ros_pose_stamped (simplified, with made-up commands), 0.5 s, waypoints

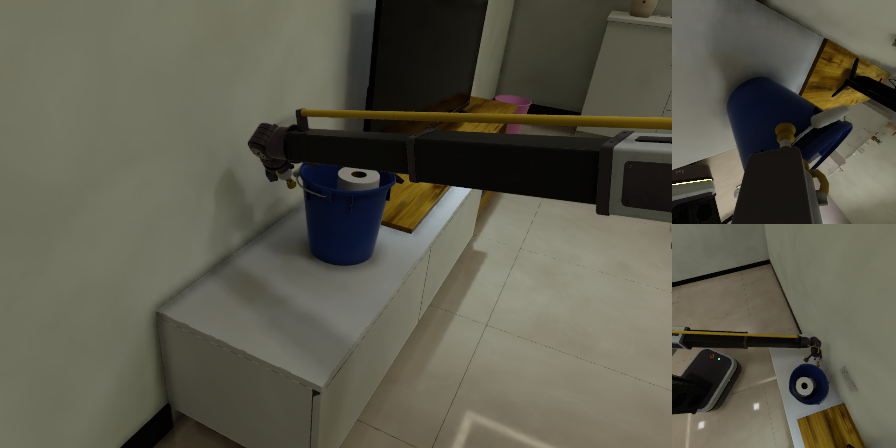R 408 -1015 202, -46 -38 -80, -18 -84 51, 40. Camera 802 162 793, -36 -79 -49, -92 38 6
pose: {position: {x: 0.4075, y: -1.0149, z: 0.2017}, orientation: {x: 0.937, y: -0.150, z: -0.206, w: 0.237}}
gripper: {position: 0.0400}

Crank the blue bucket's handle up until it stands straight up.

pose: {position: {x: 0.3971, y: -1.0155, z: 0.2167}, orientation: {x: 0.937, y: -0.151, z: -0.165, w: 0.270}}
